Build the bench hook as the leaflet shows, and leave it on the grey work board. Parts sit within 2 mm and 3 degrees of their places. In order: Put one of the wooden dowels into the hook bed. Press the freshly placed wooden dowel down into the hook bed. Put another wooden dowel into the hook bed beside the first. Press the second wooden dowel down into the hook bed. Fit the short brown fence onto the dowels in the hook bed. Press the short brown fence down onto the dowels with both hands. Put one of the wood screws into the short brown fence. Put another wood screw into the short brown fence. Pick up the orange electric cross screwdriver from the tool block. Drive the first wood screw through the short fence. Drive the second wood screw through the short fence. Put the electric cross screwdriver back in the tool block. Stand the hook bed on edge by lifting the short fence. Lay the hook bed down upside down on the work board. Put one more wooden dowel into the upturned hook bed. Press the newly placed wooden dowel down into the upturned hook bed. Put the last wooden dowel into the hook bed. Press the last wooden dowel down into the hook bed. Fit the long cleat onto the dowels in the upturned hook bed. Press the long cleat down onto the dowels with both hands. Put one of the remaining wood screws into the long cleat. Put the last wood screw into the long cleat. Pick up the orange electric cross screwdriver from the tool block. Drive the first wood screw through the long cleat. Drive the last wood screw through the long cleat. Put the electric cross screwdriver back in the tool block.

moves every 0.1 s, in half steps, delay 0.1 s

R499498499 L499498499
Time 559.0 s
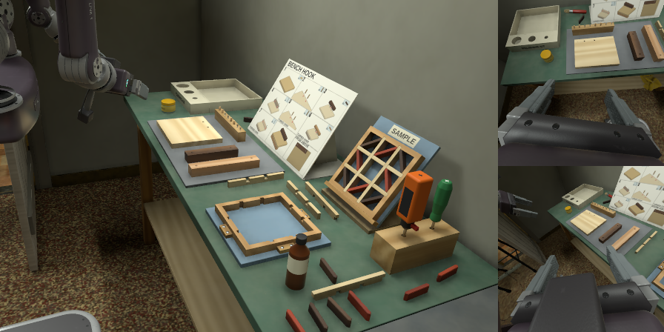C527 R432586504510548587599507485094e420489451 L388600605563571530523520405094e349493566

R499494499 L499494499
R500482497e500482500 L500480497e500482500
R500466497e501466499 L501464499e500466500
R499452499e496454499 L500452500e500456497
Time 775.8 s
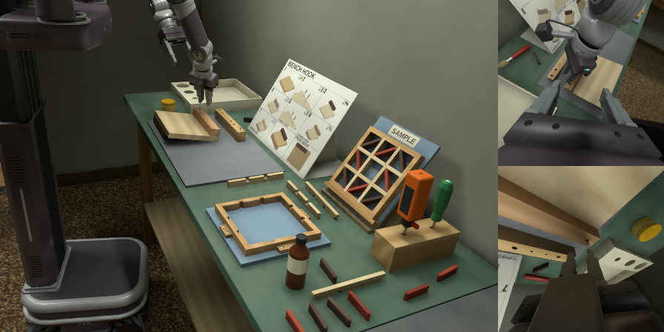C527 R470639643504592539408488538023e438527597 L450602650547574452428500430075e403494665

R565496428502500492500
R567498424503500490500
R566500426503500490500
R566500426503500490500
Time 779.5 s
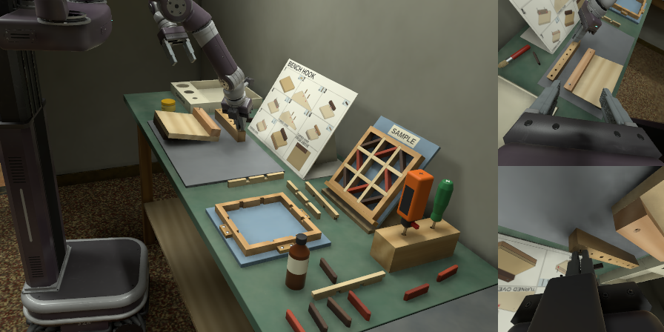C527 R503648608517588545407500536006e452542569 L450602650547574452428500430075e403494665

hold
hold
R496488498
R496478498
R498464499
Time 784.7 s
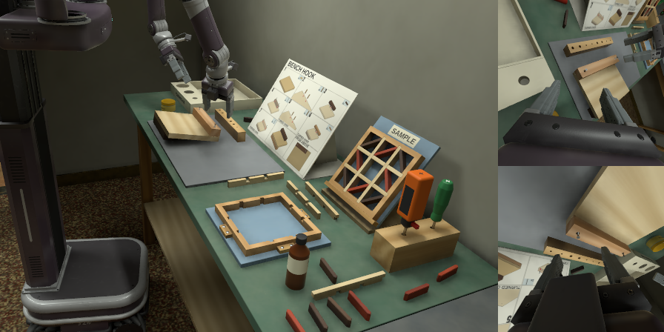C527 R483633607503592538408488538075e448520572 L448624664552572454481457412075e408514681

R499494497
hold
hold
hold
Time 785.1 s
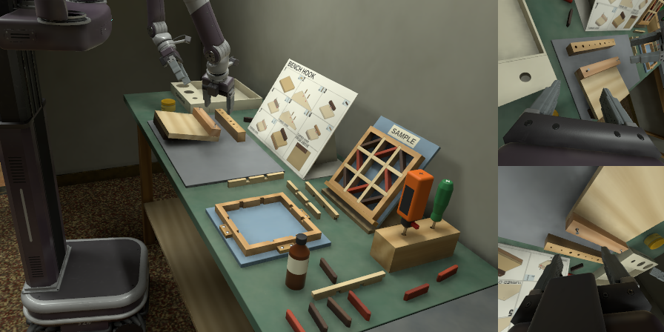C527 R483631607503592538408487538075e448517572 L448625665552572454484455412075e408515682

hold
hold
L499498497
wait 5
B500498501
B501492502
B502483505
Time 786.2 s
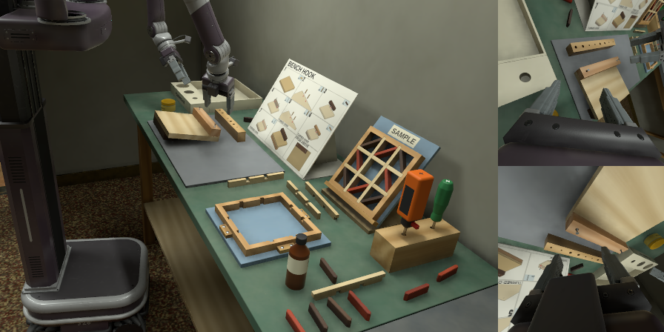C527 R483631607503592538408487538075e448517572 L448625665552572454484455412075e408515682

B504474508
B505465510
B505457512
B506451515
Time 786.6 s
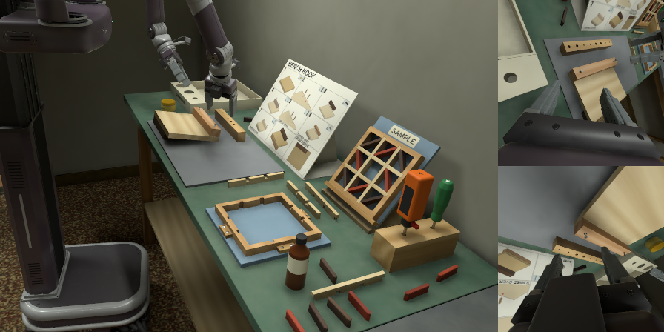C527 R486631599502593538408487536075e452518563 L450625656553572455486455412075e409515672

B508446517
B508441518
B509437519
R499498497 B509435520
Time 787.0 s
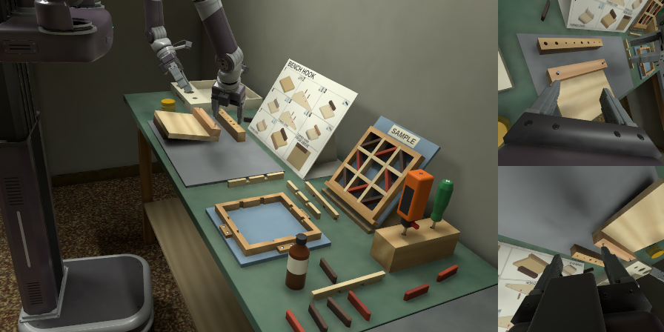C527 R493631583500593538406487531075e461518545 L454625638556572458491455411075e412515651

B509433520
B509433520
B510434520
L498498499 B509436519
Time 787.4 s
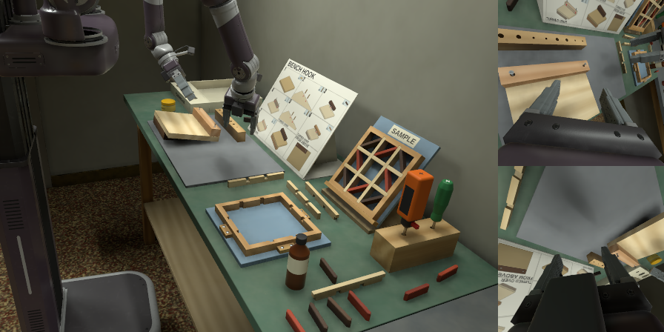C527 R503631562498592538404487525075e473517523 L460625615558572462496455411075e418515626

B508439518
B508444517
B507449516
B506456514
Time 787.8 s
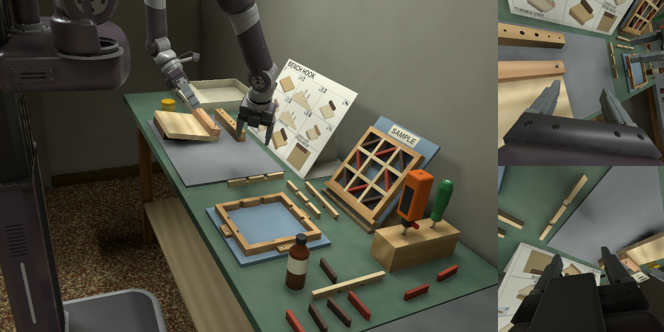C527 R513631544495592538403487520075e485517503 L468624594560572465501455411075e425515603

B505463511
B504471508
B503480506
B501489504
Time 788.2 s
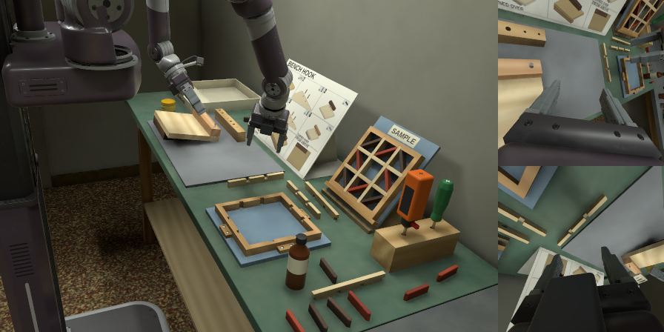C527 R520631533494592538402487516075e494517491 L473624581561572467505455411075e429515589

hold
hold
hold
hold
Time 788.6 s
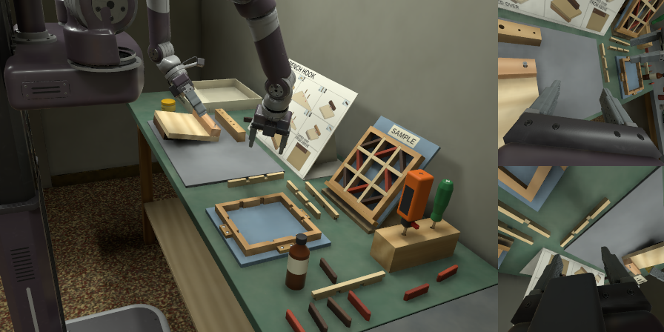C527 R521631532494592538402487516075e495517490 L474624580562572468505455411075e430515587

hold
hold
hold
hold
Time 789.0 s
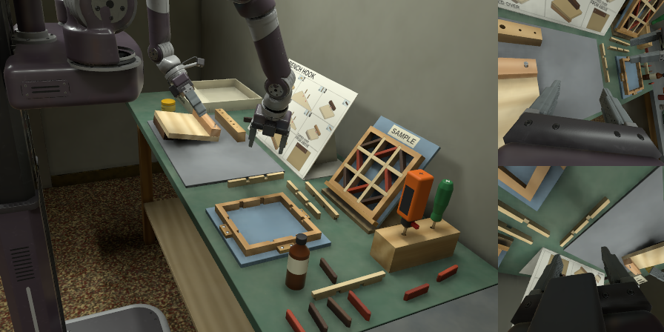C527 R521631532494592538402487516075e495517490 L474625580562572468505455411075e430515587

hold
R501496498500504500500
R511492496502512501500
R526486493505528504500
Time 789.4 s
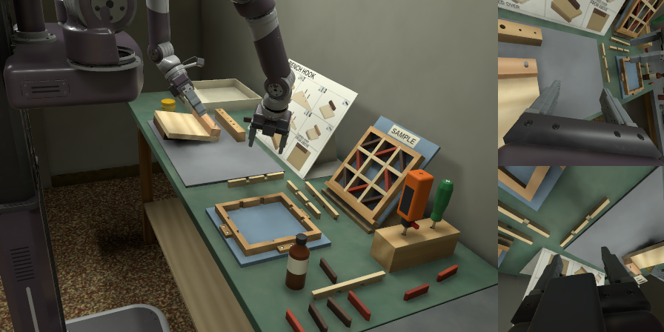C527 R521631532494593538402487517075e495517490 L473625580562572468505455411075e430515587

R542478488507544504500
R558470481509560505500
R573464470509576508500
R584460453512588510500
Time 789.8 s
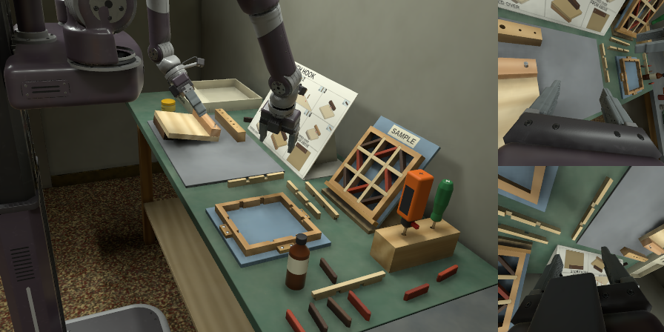C527 R530626530504591542413482546075e496515486 L474625580562572467505455411075e430515587

R589456434514600512500
R589452413514612514500
R582452391517620517500
R571452372519626518500
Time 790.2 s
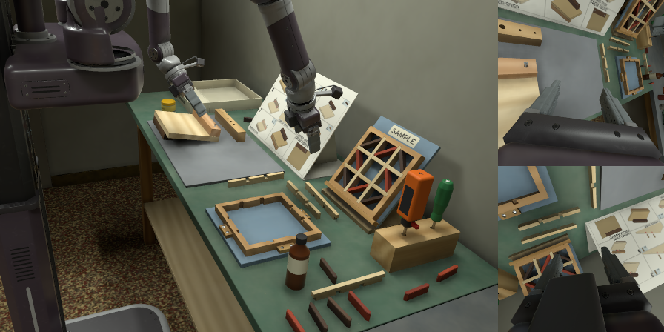C527 R550617516527588539471469591075e499508478 L474625580562572467505455411075e430515587

R550456359522632521500
R526460354525634523500
R502464355525632523500
R481466364525628526500
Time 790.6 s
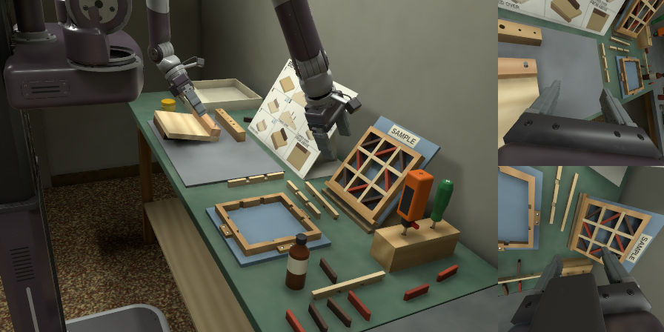C527 R562607487542589517563458565075e501497467 L474624580562572467505455411075e430515587

R464466378526624525500
R450470398526616525500e499452457
R445472420528606523500
R439468436530606523500
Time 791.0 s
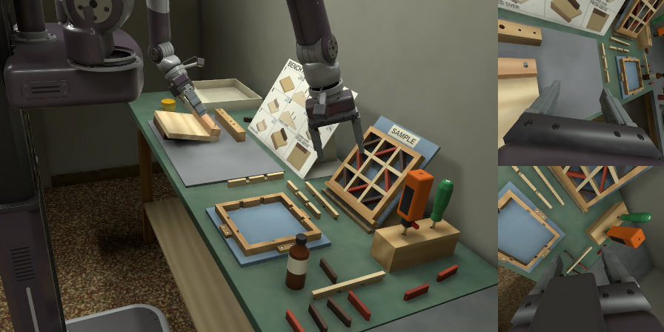C527 R556601461533594500593468481075e503484458 L474624580562572468505455411075e430515587

R447472458526586519500
R458476472524568515500
R469480484521556512500
R478484492515540510500
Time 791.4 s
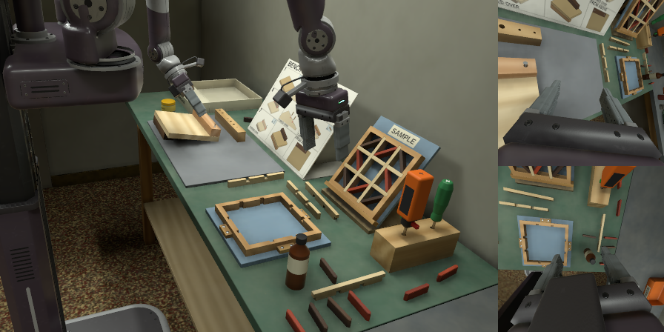C527 R545594450519598503560491420075e498477450 L473624580562572468505455411075e430515587

R484490494509524505500
R491496498503510503500
R496498499
R498498499500500500500
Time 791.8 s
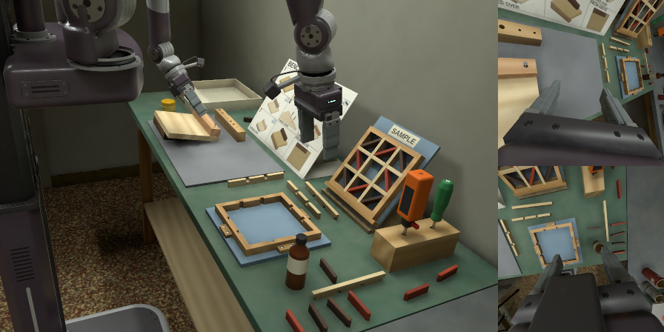C527 R542592449516599506541499409075e497475448 L474624580562572468505455411075e430515587

hold
R497498500500500500503
R506500500501500498500
R521502500502498494500
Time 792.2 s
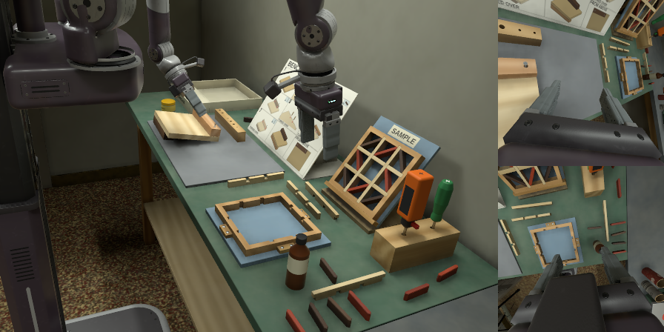C527 R542592449515599506541500409077e497475448 L474624580562572468505455411075e430515587

R544504498503498490500
R568506497506500487500
R582508499507500485500
R591510498507500482500
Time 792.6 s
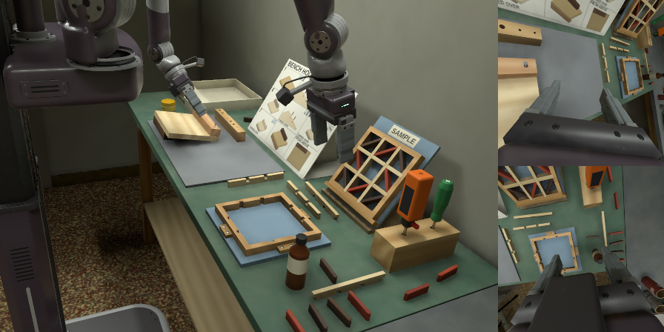C527 R552593449522597509542500409078e500479446 L474624580562572468505455411075e430515587

R593508498508500481500
R593508498510500479500
R591508498510500479500
R586506497508500481500
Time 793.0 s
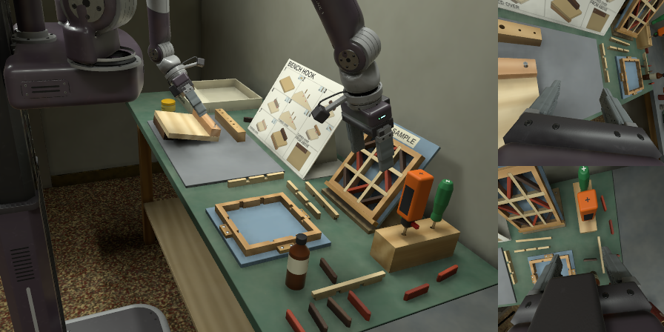C527 R572596449534593516542500409078e507490444 L474624580562572468505455411075e430515587

R571504497506500484500
R548502499503500487500
R527498499502500491500
hold
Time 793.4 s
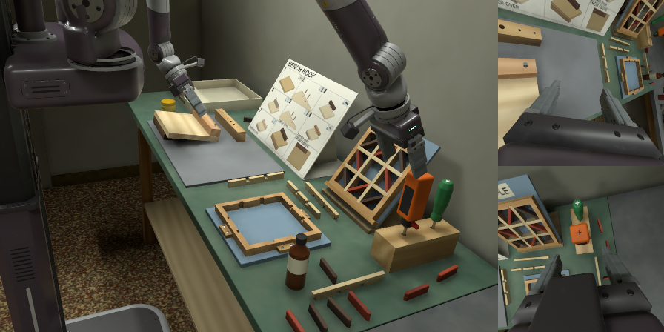C527 R588598449543588520542500409078e511500443 L474624580562572468505455411075e430515587

R500496500
hold
hold
hold
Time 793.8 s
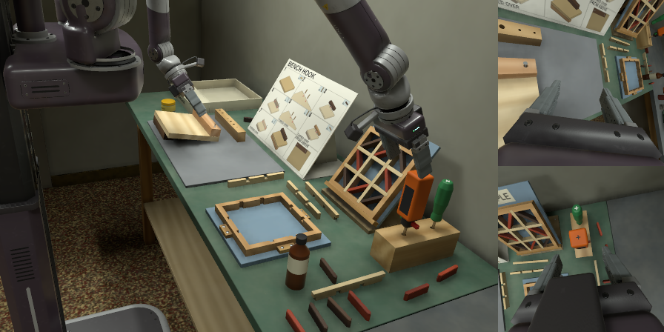C527 R589598449545587520542499409078e511501443 L474624580562572468505455411075e430515587

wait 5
R497498500
hold
hold
R502506504500502500497
R509516508
R519532511
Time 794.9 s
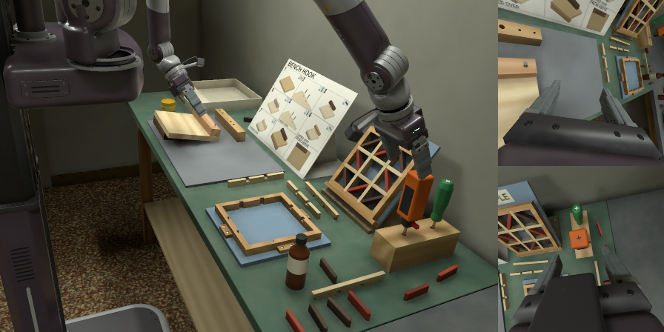C527 R590599450545587520541500409078e512501443 L474624580562572468505455411075e430515587

R527546515501502498500
R531558519
R534564518
R532560514
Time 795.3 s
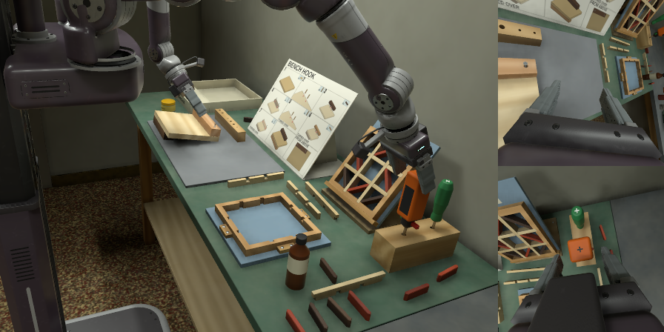C527 R596611453545587520541500409075e516513445 L474624580562572468505455411075e430515587

R527552512
R518536510
R509520505
hold
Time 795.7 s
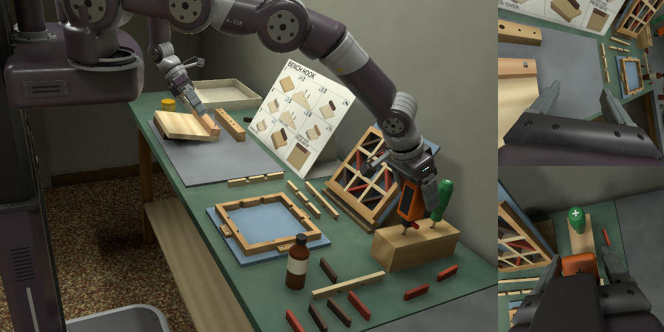C527 R602621455545587520541500409075e517531447 L474624580562572468505455411075e430515587

hold
R497498500
R497498500500500500460
R497498500500500500460
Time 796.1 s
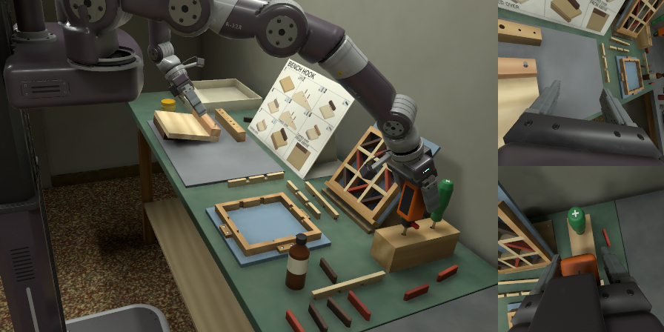C527 R602622456545587520540500409075e517533447 L474624580562572468505455411075e430515587

R497498500500500500460
R497498500500500500490
R497498500500500500490
R497498500500500500490
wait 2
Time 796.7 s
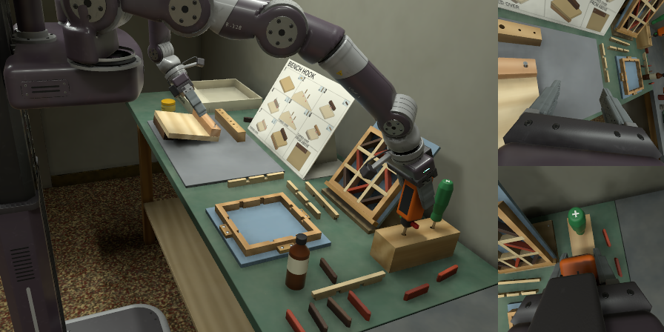C527 R602622456545587520540500409046e517533447 L474624580562572468505455411075e430515587

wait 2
R498484499
R497468500
R497442500
R496424499
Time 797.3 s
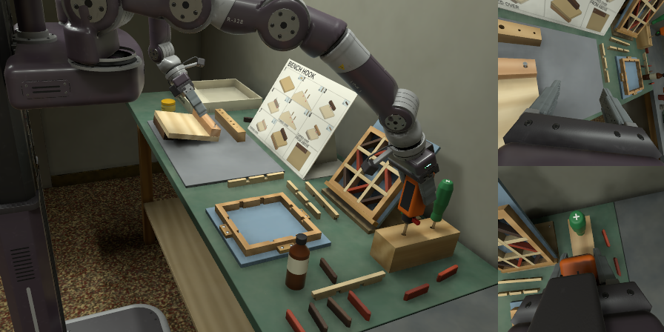C527 R602618456545587520540500409046e517530447 L474625580561572468505455411075e430515587

R493416499
R487420500
R466434500498500506500
R442450501495498512500
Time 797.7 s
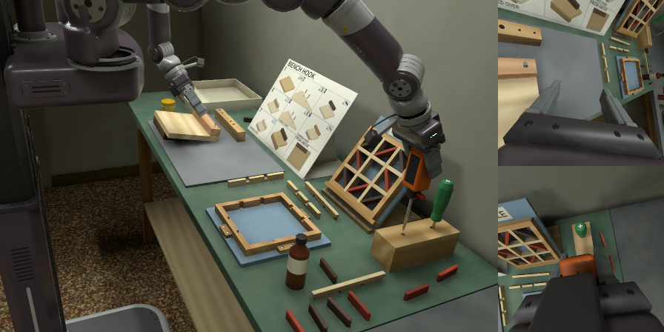C527 R600601455545587519540500408046e516514447 L474624580562572468505455411075e430515587

R422468512494494513500
R412482527494490513500
R414490553495480509500
R424492575496472505500
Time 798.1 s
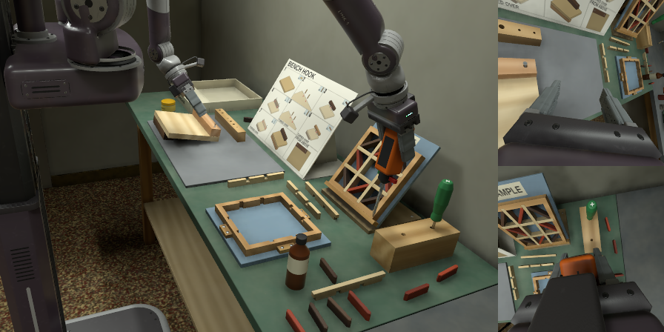C527 R584596460536592518546499411046e511498449 L474624579562572468505455411075e430515587

R429494584497470503500
R429496587499468502500
R428496586499468502500
R429496584500468503500
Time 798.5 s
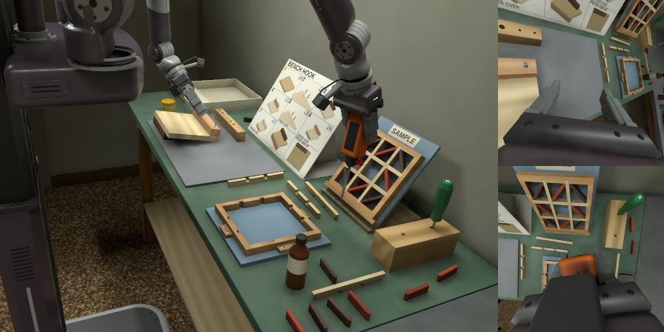C527 R568595478530592523565498424046e506489458 L474625580562572468505455411075e430515587

R429494584500468503500
R429494587499466502500
R429496587499466502500
R429496584500468503500
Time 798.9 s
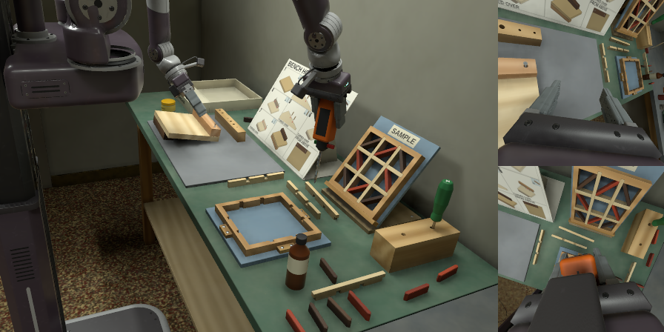C527 R553595497522593529581498442046e500485467 L474624580562572468505455411075e430515587

R429494584500468503500
R429494584499468502500
R429496584499468502500
R429494584500468500500
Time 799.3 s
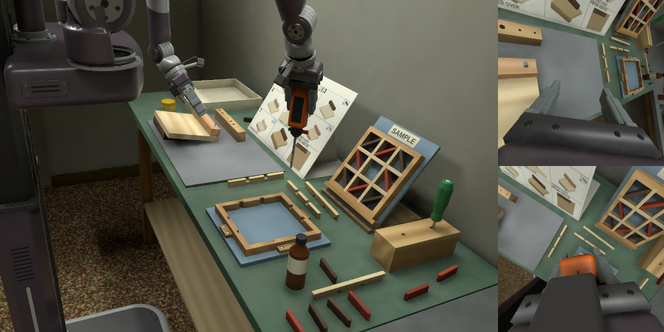C527 R538595516514594532593499463046e494483477 L474625580562572468505455411075e430515587

R429494584502468501500
R429496584500468503500
R430496583499466502500
R429494581499466502500
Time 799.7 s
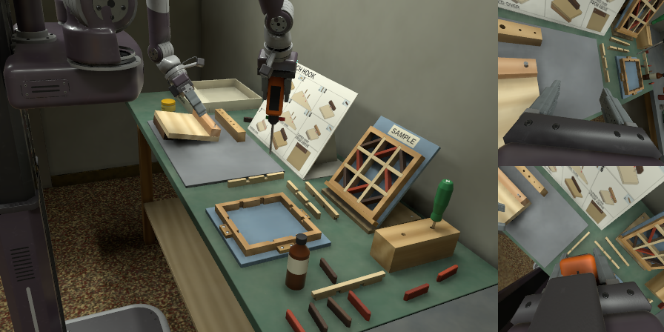C527 R523594534505594534599500486046e488483488 L474625580562572468505455411075e430515587

R432492581502470501500
R436494576502472501500
R448494558500476500500
R465496538500484500500
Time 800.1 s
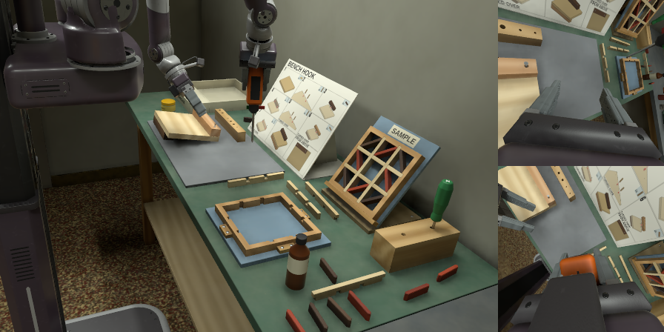C527 R509594552497594533600500508046e482485498 L473625580562572468505455411075e430515587

R483496517502492501500
hold
R498496496
hold
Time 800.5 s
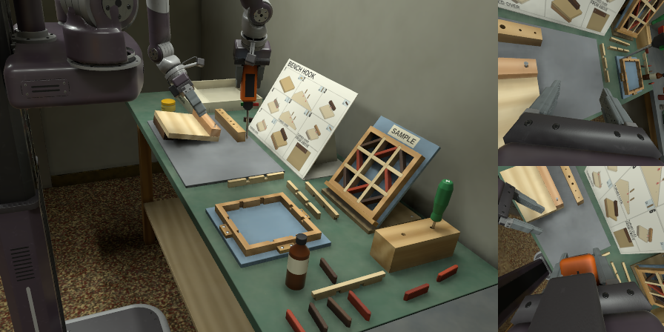C527 R506594555495594533599501514046e480486501 L474625580562572468505455411075e430515587

hold
R498496499
B500502499
B499508497
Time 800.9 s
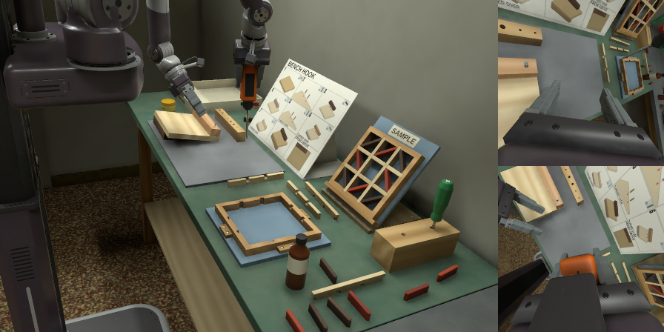C527 R506594555495594533599501513046e480486501 L473625580562572468505455411075e430515587

B498516495
B497524493
B496532490
R495496503498500499500 B494540487
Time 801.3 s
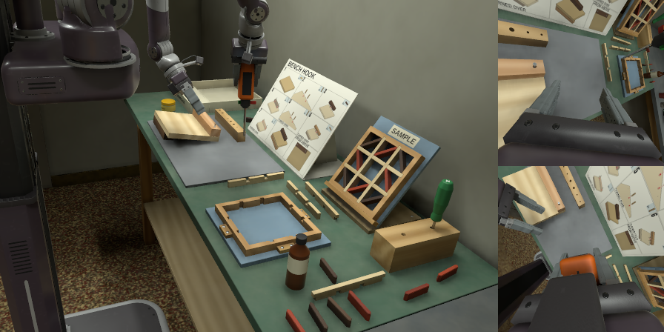C527 R503594560495594534599501512046e476486505 L471624585561572467504455411075e428515592

B494547485
B494552484
B493556482
B492560481
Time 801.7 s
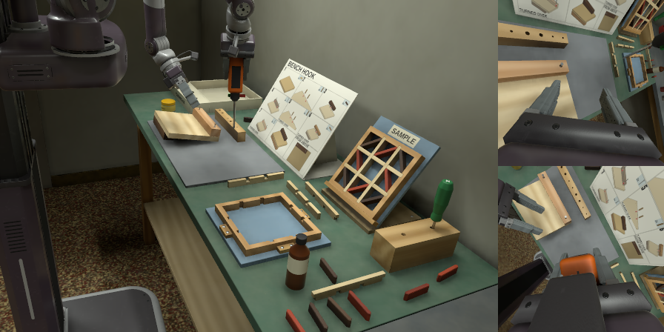C527 R495593575497594533600501507046e467485520 L465624601559572464499455411075e423515609

B492562480
B493564479
B493564479
B492564480
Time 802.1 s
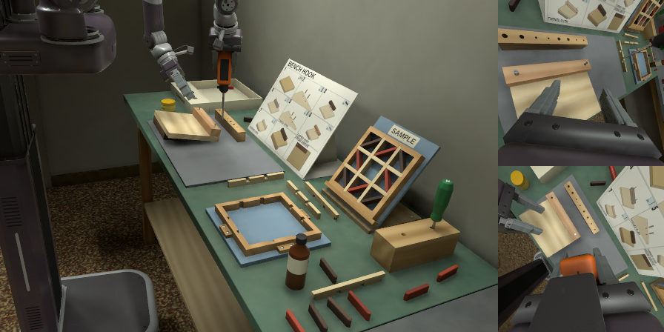C527 R486593593499594533600500501046e455486540 L458624622557572460494455411075e416515632

R499498497 B492562480
B493559481
B493554483
B494549484
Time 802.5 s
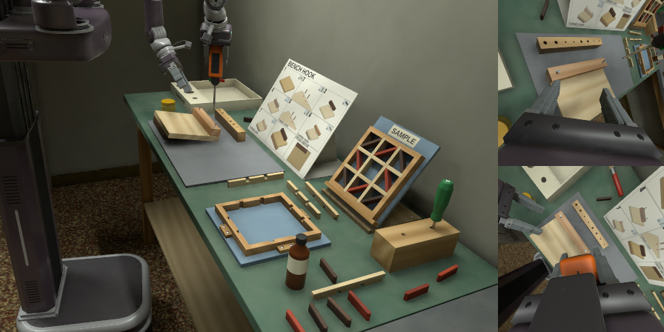C527 R479594613501594533600500495046e444486561 L452625643554572456488455411075e412515655

B495544486
B495537488
B496529491
B497522493
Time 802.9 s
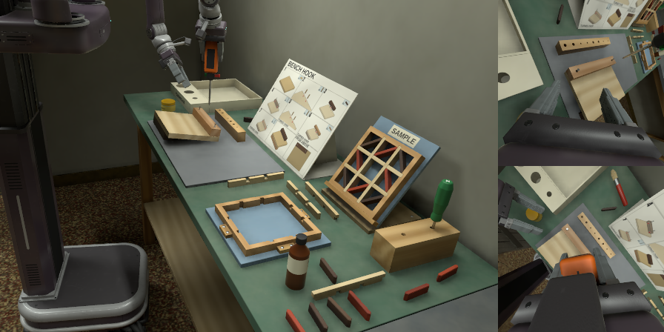C527 R475594625503594533600501490046e438486577 L449625657552572454485455412075e409515672

B498514496
hold
hold
hold
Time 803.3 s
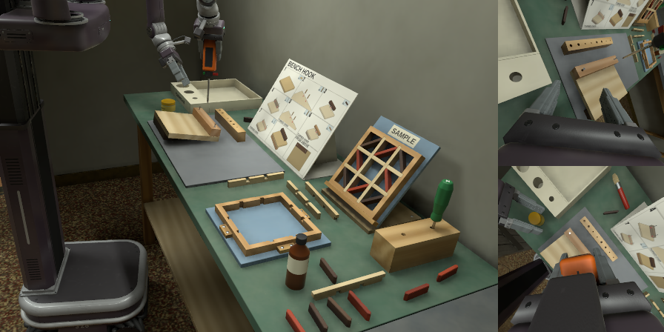C527 R474594629503594533599500490046e435486582 L448625660552572454484455412075e408515677

hold
hold
hold
hold
